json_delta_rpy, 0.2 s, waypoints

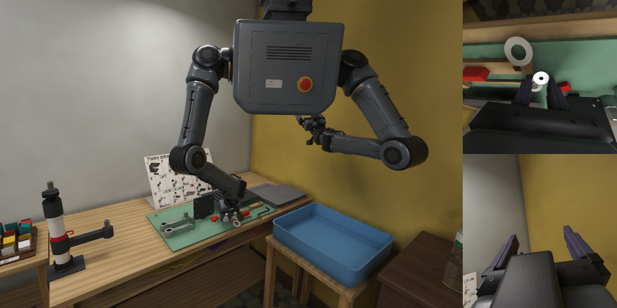R 376 -237 1286, 92 8 39, 6 -100 6, 94. L 210 175 789, 46 17 -87, -34 94 1, 31. Base. Camera -833 189 1394, 96 -3 -26, -3 -100 2

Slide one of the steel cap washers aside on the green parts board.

{"right": {"position": {"x": 0.2, "y": -0.1, "z": 0.2}}, "left": {"position": {"x": 0.1, "y": -0.1, "z": 0.1}, "grip": 0.28}, "base": {"forward": 0.1, "left": 0.0, "turn_left": 0.0}}
